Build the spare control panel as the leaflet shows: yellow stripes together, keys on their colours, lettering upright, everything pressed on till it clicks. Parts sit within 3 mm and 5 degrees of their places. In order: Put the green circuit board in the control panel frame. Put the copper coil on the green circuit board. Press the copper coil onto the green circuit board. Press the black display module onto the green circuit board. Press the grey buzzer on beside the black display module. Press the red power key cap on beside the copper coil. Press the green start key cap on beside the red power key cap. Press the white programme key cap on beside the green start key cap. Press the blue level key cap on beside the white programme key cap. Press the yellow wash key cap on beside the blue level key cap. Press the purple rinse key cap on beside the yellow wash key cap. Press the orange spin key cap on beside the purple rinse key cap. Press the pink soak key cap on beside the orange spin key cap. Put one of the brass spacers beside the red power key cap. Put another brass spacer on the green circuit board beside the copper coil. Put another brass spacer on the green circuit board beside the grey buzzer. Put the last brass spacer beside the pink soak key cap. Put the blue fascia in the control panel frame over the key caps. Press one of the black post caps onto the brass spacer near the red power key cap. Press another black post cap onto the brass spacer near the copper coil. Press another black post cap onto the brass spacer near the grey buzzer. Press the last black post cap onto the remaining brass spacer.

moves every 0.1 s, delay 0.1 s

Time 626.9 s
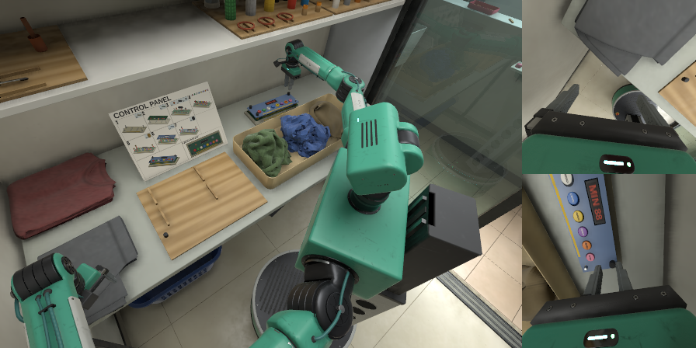C551 R551697564500600500446500584026e609650491 L407683287500600500541500591110e468630215

R464492456e502500500
R464497455e499501500
R464499455e495501501
R463500455e491501502
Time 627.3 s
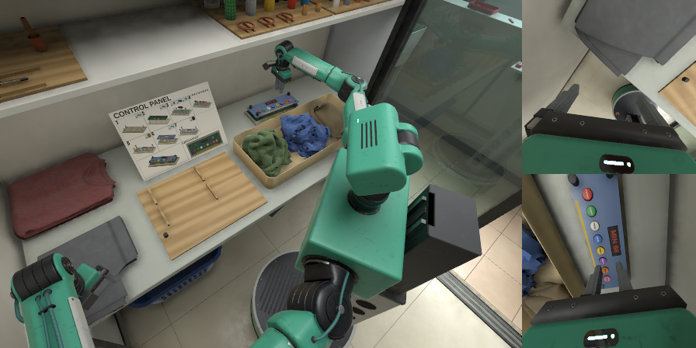C551 R536694546500600500446500584026e611650491 L407683287500600500541500591110e468631215

R463500455e487501502
R463500455e484501502
R464499455e481500503
R464499455e479500503
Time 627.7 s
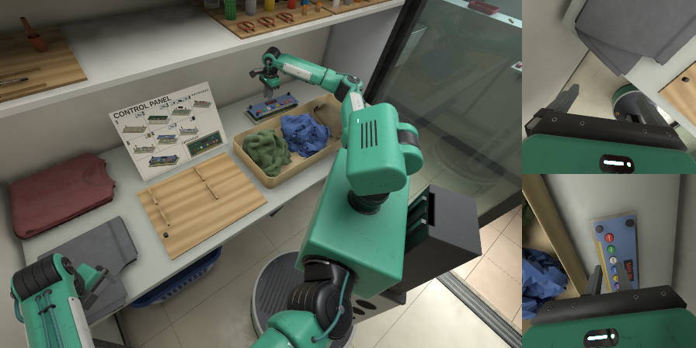C551 R521694528500600500446500584026e607650491 L407683287500600500541500591110e468631215

R463499455e475501502
R463499455e472501503
R464499455e470500501
R464499455e468500501
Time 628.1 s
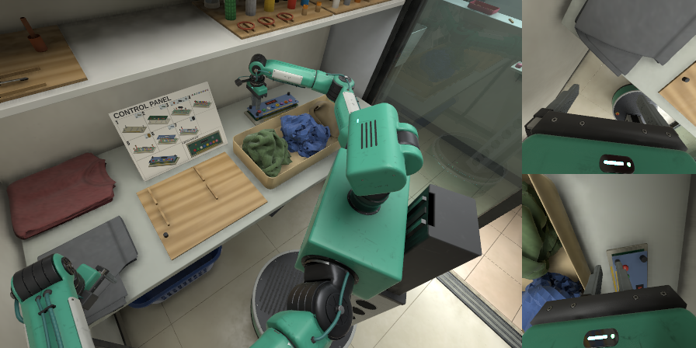C551 R507694512500600500446500584026e598650492 L407683287500600500541500591110e468631215

R464499455e466500499
R465499455
R465499455
R466499454
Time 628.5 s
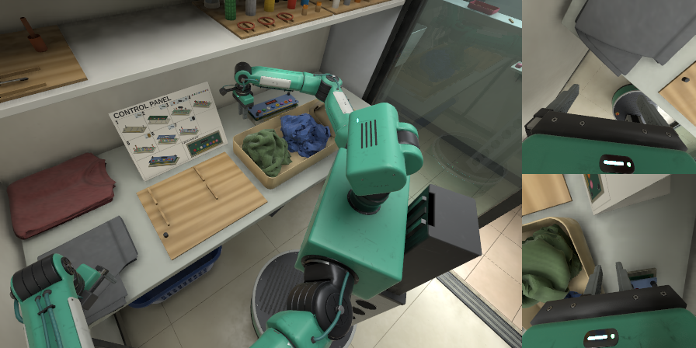C551 R490694491500600500446500584026e585650492 L407683287500600500541500591110e468630215

R467499454
R467499453
R468499453e458498490
R469499452
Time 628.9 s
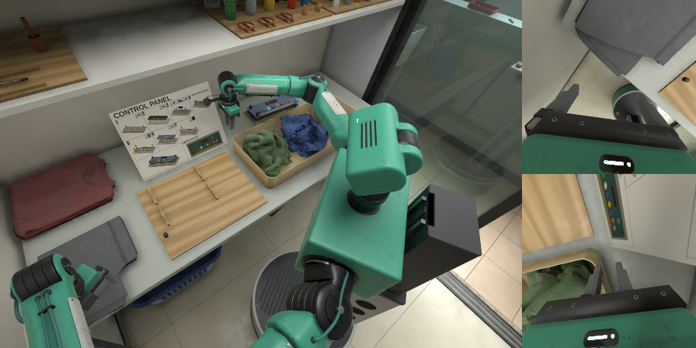C551 R476694471500600500446500584026e569651489 L407683287500600500541500591110e468631215

R470499452
R470499451
R471499451
R472500451
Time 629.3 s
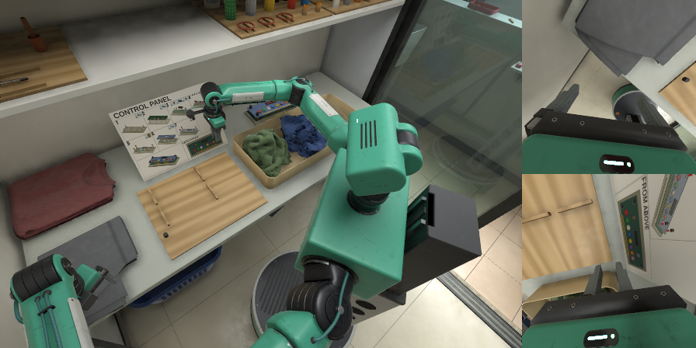C551 R465694453500600500446500584026e552650483 L407683287500600500541500591110e468631215

R474501450
R476502449
R477503448
R478504448
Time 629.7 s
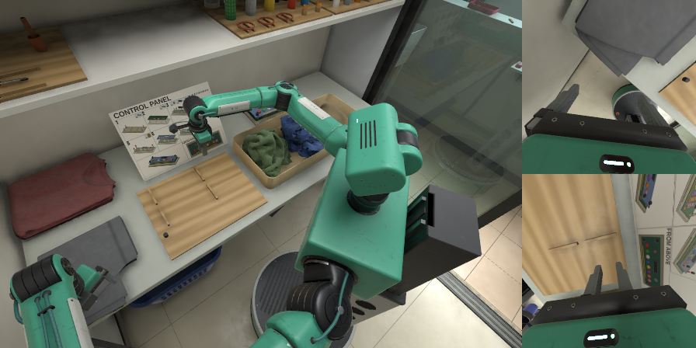C551 R452695429500600500446501584026e536651474 L407684286500600500541500591110e468631215

R480505448e464498470
R481506448e465498467
R482506448e468501466
R483507447e468505463
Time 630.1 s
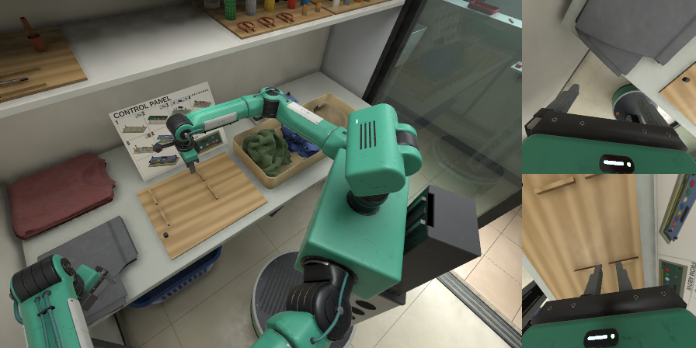C551 R444697410501600500446500584026e522650461 L407684286500600500541500591110e468631215

R485509447
R486510446
R486509446
R486509446
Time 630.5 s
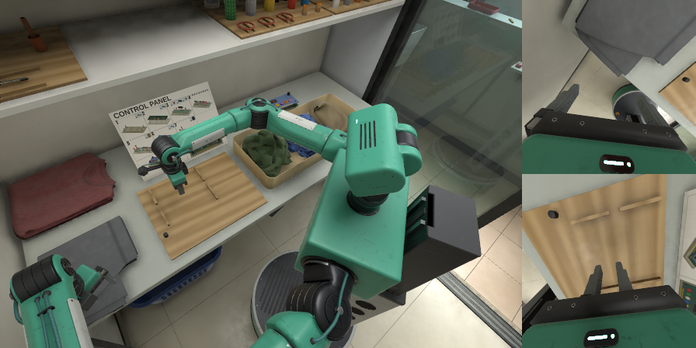C551 R436701385501600500446500584026e510652446 L407684286500600500541500591110e468631215

R487510446
R488511447
R488513449
R489515453
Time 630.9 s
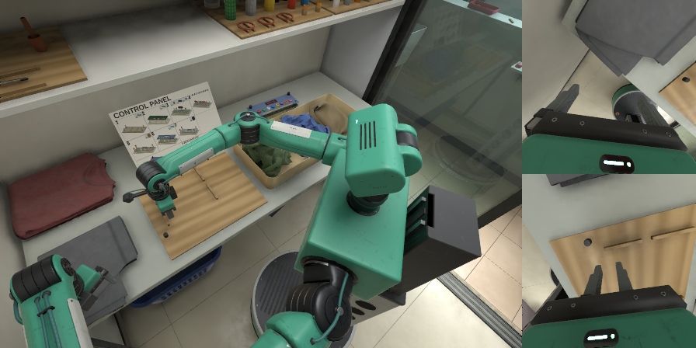C551 R430706362501600500446501584026e501654427 L407684286500600500541500591110e468631215

R492517467500500501500
R497517483
R500511495
hold
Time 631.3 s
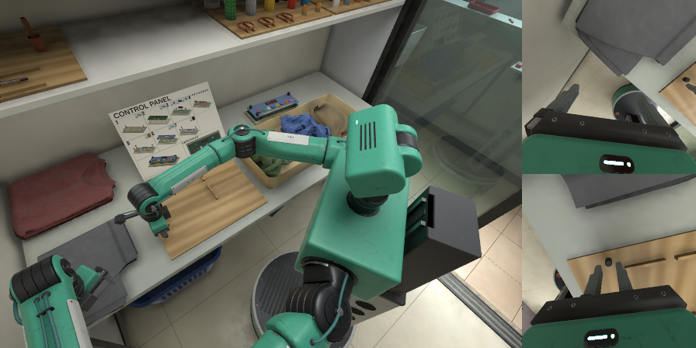C551 R427713350501600500446500584026e497657413 L407684286500600500541500591110e468631215

hold
hold
hold
hold
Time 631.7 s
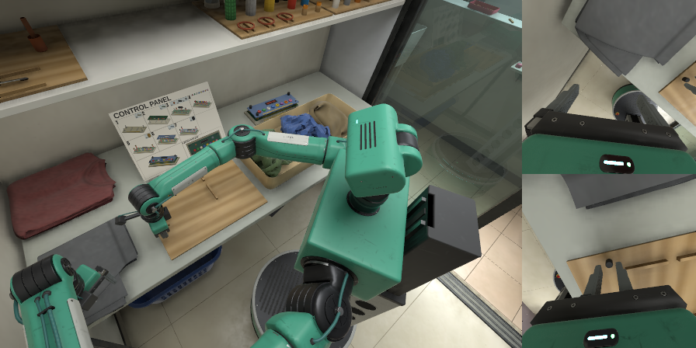C551 R427714350500600500446500584026e497658413 L407684286500600500541500591110e468631215

hold
R503499502
hold
hold
hold
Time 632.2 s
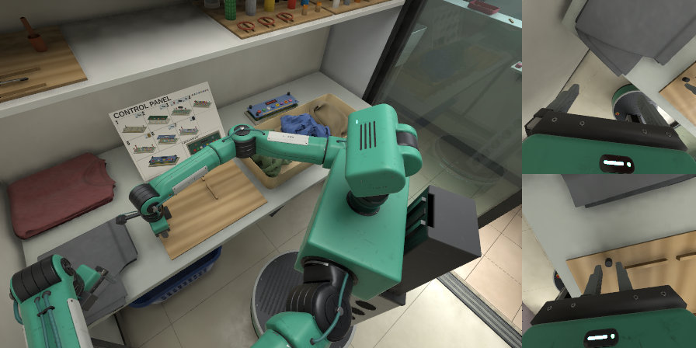C551 R427714350500600500446500584026e497658413 L407684286500600500541500591110e468631215

R502504500
R502510500
R502513501
R502513501
R502509500
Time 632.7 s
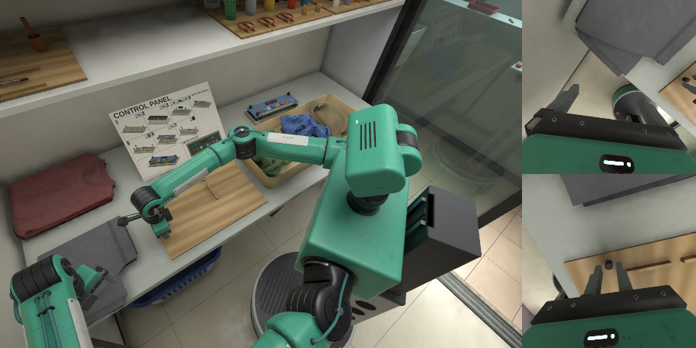C551 R428717350500600500446500584026e497660413 L407684286500600500541500591110e468631215

R501505500
hold
hold
R502499501500500500474
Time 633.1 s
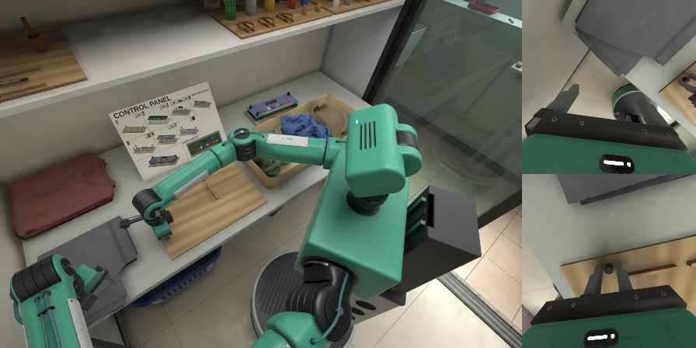C551 R428720350500600500446500584026e497661413 L407684286500600500541500591110e468631215

hold
hold
R501499500
hold
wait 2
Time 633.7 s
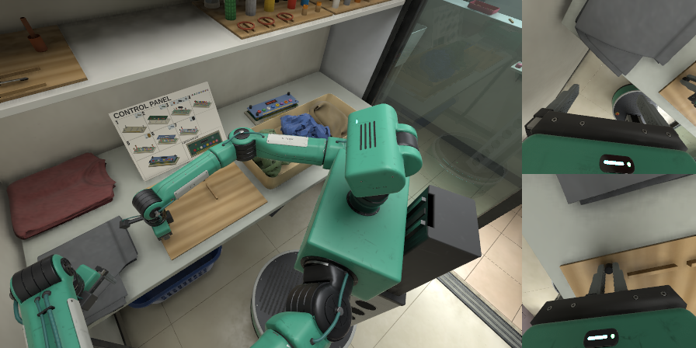C551 R428720350500600500446500584015e497661413 L407684286500600500541500591110e468631215

R502487501
R502474502
R503462511
R506459522
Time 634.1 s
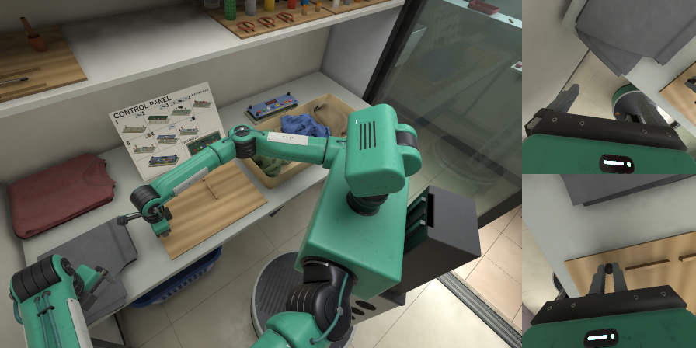C551 R428714351500600500446500584015e497659414 L407684286500600500541500591110e468631215

R508465539
R511477549
R512487556
R512491556
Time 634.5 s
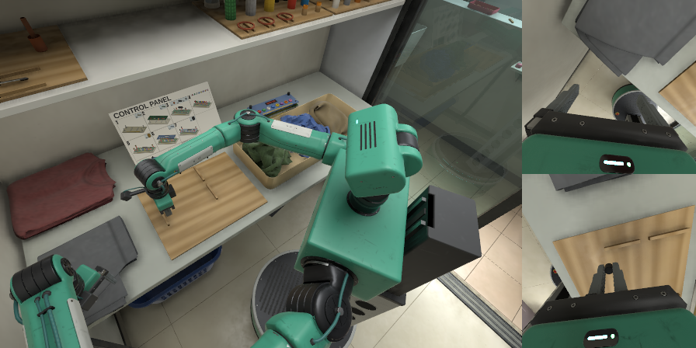C551 R431702367500600500446500584015e500652427 L407683287500600500541500591110e468631215

R512492556
R512492555
R514492556
R515493556
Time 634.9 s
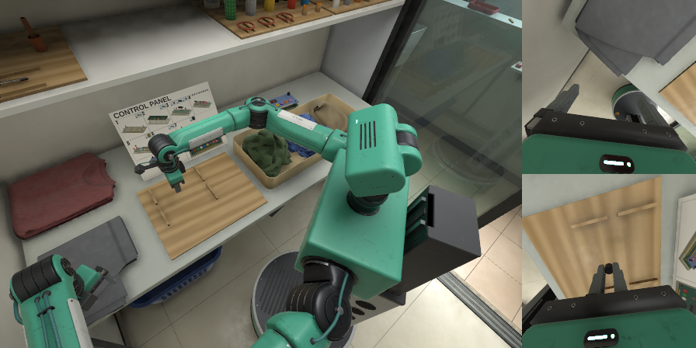C551 R435698390500600500446500584015e509650445 L407684286500600500541500591110e468631215

R517494555
R519495554
R521495554
R522495554
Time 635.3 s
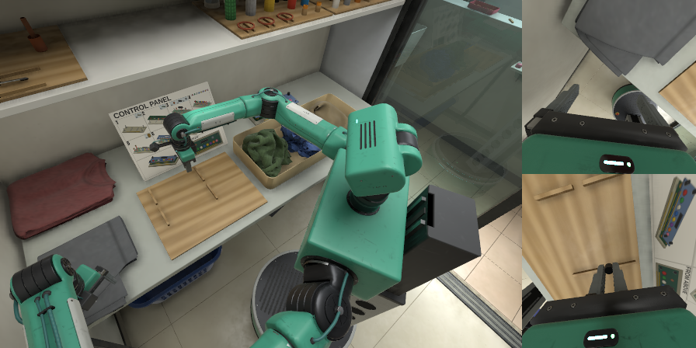C551 R442696413500600500446500584015e520650460 L407684286500600500541500591110e468631215

R524496553
R526497552
R528497551
R529497549
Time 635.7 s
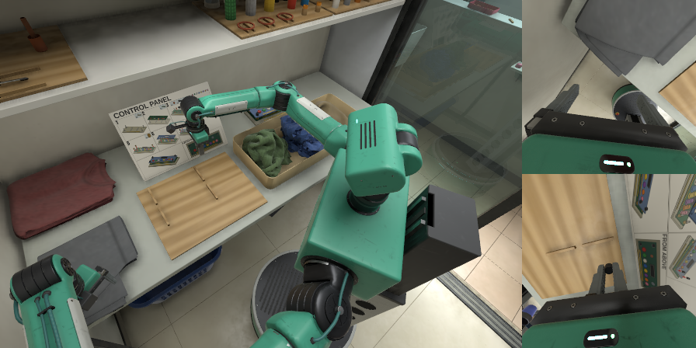C551 R451695435500600500446500584015e535650473 L407684286500600500541500591110e468631215

R531498549
R532499548
R533499548
R534499548
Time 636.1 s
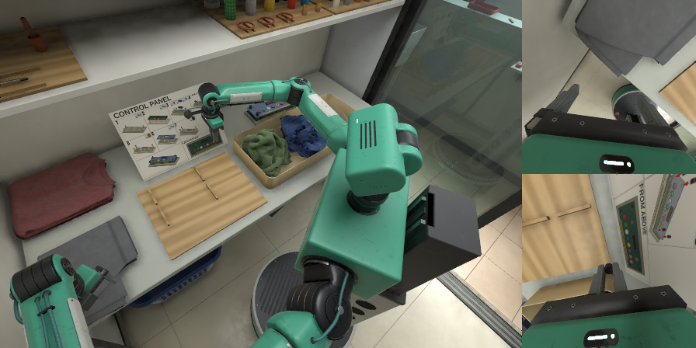C551 R464695456500600500446500584015e551650482 L407683287500600500541500591110e468631215

R534499548
R533499547
R533499546
R533499547
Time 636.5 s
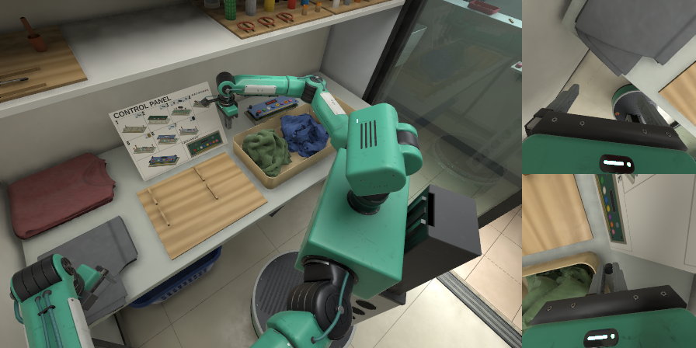C551 R476695473500600500446500584015e567651489 L407683287500600500541500591110e468631215

R534499547
R535500546
R536500545
R537499544
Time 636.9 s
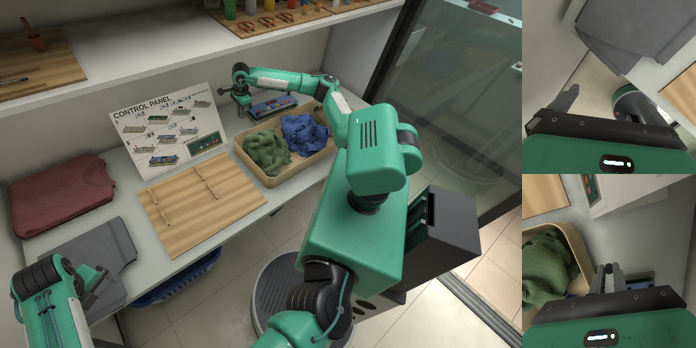C551 R491695495500600500446500584015e582651492 L407683287500600500541500591110e468631215

R539499542e530497502
R540499541e530497500
R542499539e529499499
R543499538e528500499
